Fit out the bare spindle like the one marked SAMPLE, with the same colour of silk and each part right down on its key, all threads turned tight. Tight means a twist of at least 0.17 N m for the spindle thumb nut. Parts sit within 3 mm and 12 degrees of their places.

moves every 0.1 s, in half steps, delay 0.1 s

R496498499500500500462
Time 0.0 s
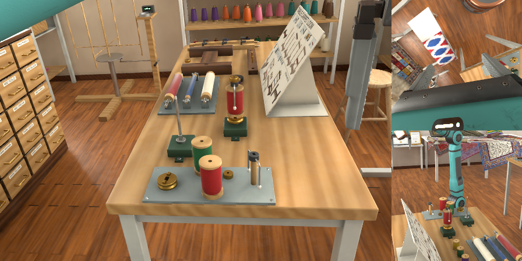C530 R542535304500600500407500537110

R488506510498496499500
R473522531497492501500
R457538556493484502500
R444552573492480503500
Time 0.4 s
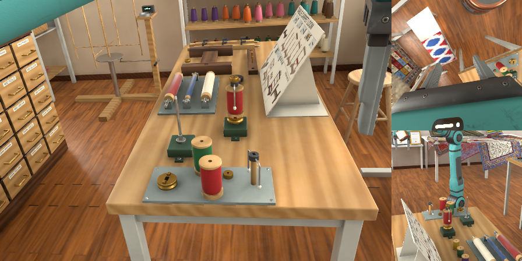C530 R540538307500600499406500534072

R436558583490476503500
R433562586490476503500
R435562587490476503500
R437562587490476503500
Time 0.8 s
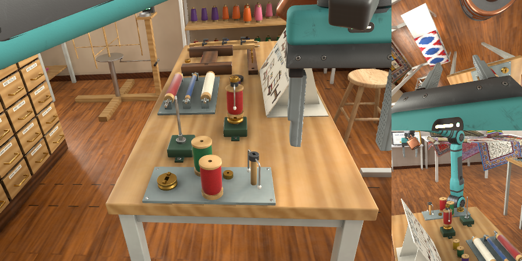C530 R530547320499600493402500522072

R435562587490476503500
R435562587491476501500
R435562587491476501500
R435560587491476501500
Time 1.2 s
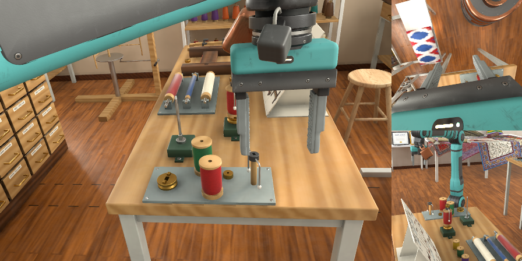C530 R518560337499599485400500505072

R437562587489476500500
R437562587489476500500
R438562585490478498500
R437562587492476499500
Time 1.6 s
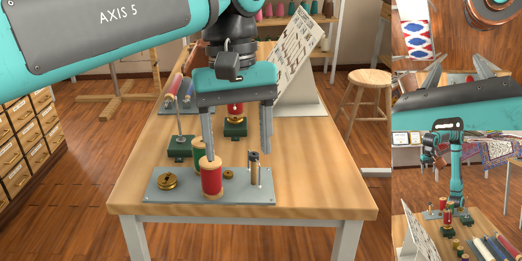C530 R508570351502598479400500492072

R437562587492476499500
R437562587492476499500
R437562587490476498500
R439560586490476498500
